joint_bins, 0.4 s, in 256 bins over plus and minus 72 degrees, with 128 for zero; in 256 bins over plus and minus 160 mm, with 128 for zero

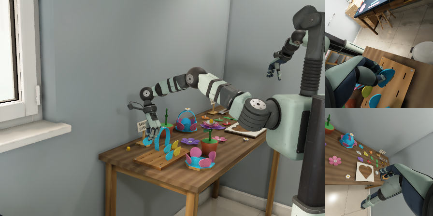R joints 153 26 55 88 68 -24 -30, 535 -171 391, 0 0 -100, 100 0 0, 81, tips 13 -10 103, 18 89 104, 3 90 105, -11 90 102. L joints 118 26 -11 54 47 -82 127, 460 502 119, 20 7 -98, 92 32 21, 0, tips 13 -33 104, 20 -45 105, 5 -43 105, -9 -34 52. Torso joints 696. Base. Camera -1032 910 653, 93 -29 -24, -28 -96 5

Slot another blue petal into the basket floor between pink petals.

128 128 128 128 128 128 128 255 128 128 128 128 128 128 128 128 128 128 128 128 151 112 129 180 116 172 88 0 128 128 128 128 128 128 128 128 128 128 128 127 128 128 128 128
